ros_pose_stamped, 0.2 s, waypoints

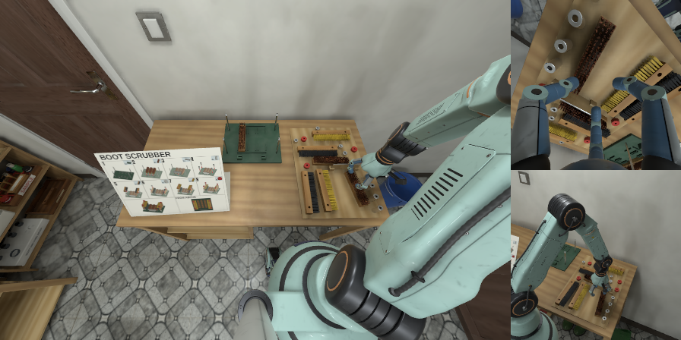R 334 -215 114, 1 0 -100, -15 99 0, 57, tips 0 -37 147, 31 19 146, -31 19 146. Base. Head 0 62. Camera 34 210 741, 47 0 -88, 0 -100 0
pose: {position: {x: 0.3341, y: -0.2145, z: 0.1137}, orientation: {x: -0.074, y: 0.997, z: 0.001, w: 0.005}}
gripper: {position: 0.0573}
thumb: {thumb_x: 0.0000, thumb_y: -0.0370, thumb_z: 0.1466}
index: {index_x: 0.0313, index_y: 0.0186, index_z: 0.1464}
middle: {middle_x: -0.0314, middle_y: 0.0187, middle_z: 0.1462}
base: {forward: 0.0000, left: 0.0000, turn_left: 0.000}
head: {pan: 0.001, tilt: 1.082}

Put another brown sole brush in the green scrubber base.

pose: {position: {x: 0.3228, y: -0.2364, z: 0.0995}, orientation: {x: -0.076, y: 0.997, z: -0.004, w: 0.001}}
gripper: {position: 0.0574}
index: {index_x: 0.0314, index_y: 0.0186, index_z: 0.1464}
middle: {middle_x: -0.0315, middle_y: 0.0186, middle_z: 0.1461}
base: {forward: -0.0001, left: -0.0002, turn_left: 0.000}
